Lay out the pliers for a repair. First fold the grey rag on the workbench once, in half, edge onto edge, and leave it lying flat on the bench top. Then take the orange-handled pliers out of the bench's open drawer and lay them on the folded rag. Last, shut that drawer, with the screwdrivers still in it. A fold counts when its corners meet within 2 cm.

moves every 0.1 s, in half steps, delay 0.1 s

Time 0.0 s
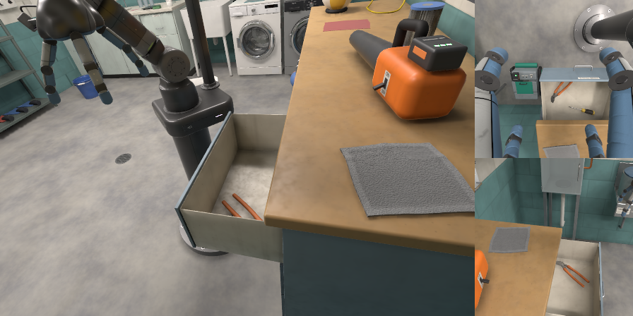C539 R430534368500600500587500549150t500414647i586500647m500586647r414500647e397499449

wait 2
R504496500498500500500
R510488499494500501500
R518478498488500501500
R528470499482500504500e521478526
R538462500478498504500e528470533
R550456499475498507500e537466540
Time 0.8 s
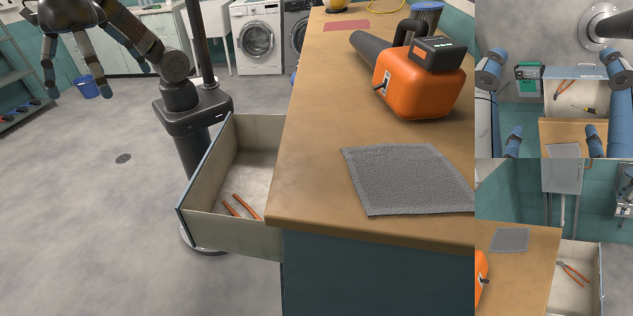C539 R432532367499600495587503549150t500414647i586500647m500586647r414500647e399498451

R558450498471496507500e543464546
R572446500467496508500e552462551
R583446501463494510500e558462556
R595448502461492510500e567462559
R605454501461490512500e577466560
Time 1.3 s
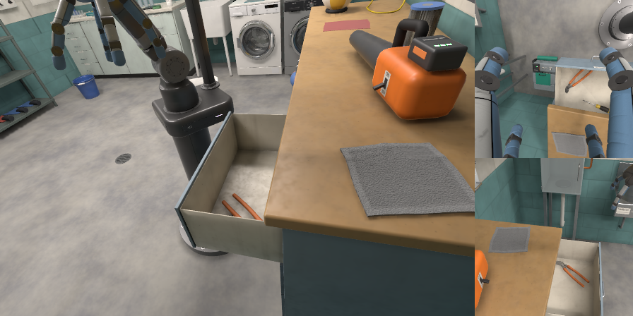C539 R444522367494596474586518549150t500414647i586500647m500586647r414500647e408490460

R615464502461488512500e585470559
R623476503461488514500e593474558
R627488502464486516500e597480558
R631504500466486516500e602488553
R633520498470484517500
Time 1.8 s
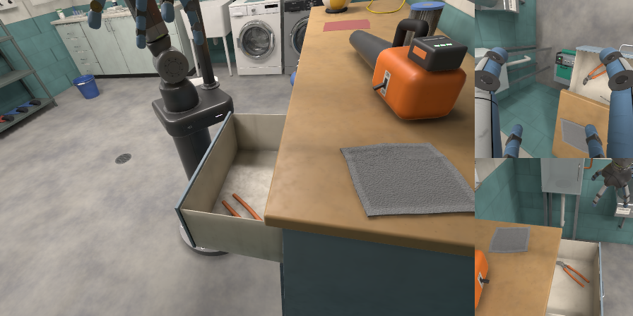C539 R467514366488585449579539547150t500414647i586500647m500586647r414500647e425484472

R630536496472484517500
R624552497476482519500
R616564493478482517500
R608576492482482516500
R596584492486484516500
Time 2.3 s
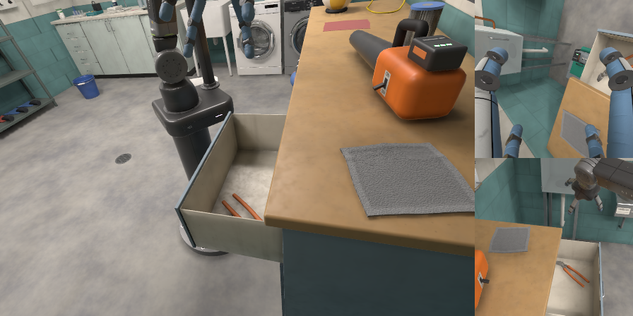C539 R492521365485572432567558546150t500414647i586500647m500586647r414500647e447485480

R582588491490486515500
R569588490491486513500
R557586492493488511500
R546578493495490511500
R536568494497492508500
